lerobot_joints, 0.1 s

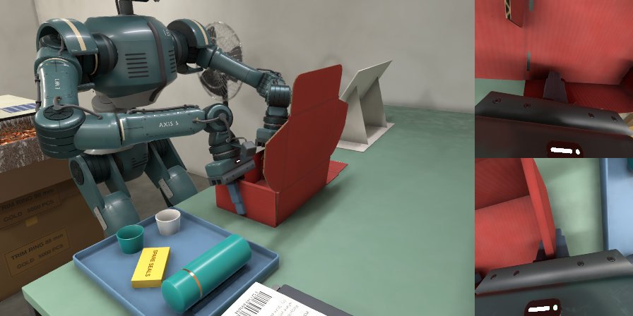R joints 64 32 -79 96 51 -80 65, 521 -120 23, 33 0 -94, -2 -100 -1, 9. L joints 58 30 -69 94 70 -85 55, 466 82 24, 0 -21 -98, -4 -98 21, 0. Torso joints 332. Base. Camera 934 -671 401, -57 74 -35, 80 60 -3
{"right_j1.pos": 64.0, "right_j2.pos": 32.1, "right_j3.pos": -79.0, "right_j4.pos": 96.1, "right_j5.pos": 51.0, "right_j6.pos": -80.3, "right_j7.pos": 64.9, "right_grip.pos": 8, "left_j1.pos": 58.5, "left_j2.pos": 30.1, "left_j3.pos": -68.9, "left_j4.pos": 93.9, "left_j5.pos": 69.6, "left_j6.pos": -85.0, "left_j7.pos": 55.5, "left_grip.pos": 0, "t1.pos": 332.4, "forward.pos": 0.0, "left.pos": 0.0, "turn_left.pos": 0.0}

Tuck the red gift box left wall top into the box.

{"right_j1.pos": 63.0, "right_j2.pos": 32.6, "right_j3.pos": -79.5, "right_j4.pos": 96.6, "right_j5.pos": 48.7, "right_j6.pos": -78.5, "right_j7.pos": 66.0, "right_grip.pos": 0, "left_j1.pos": 60.7, "left_j2.pos": 30.1, "left_j3.pos": -68.3, "left_j4.pos": 95.9, "left_j5.pos": 70.1, "left_j6.pos": -88.1, "left_j7.pos": 57.3, "left_grip.pos": 0, "t1.pos": 331.9, "forward.pos": 0.0, "left.pos": -0.1, "turn_left.pos": 0.0}
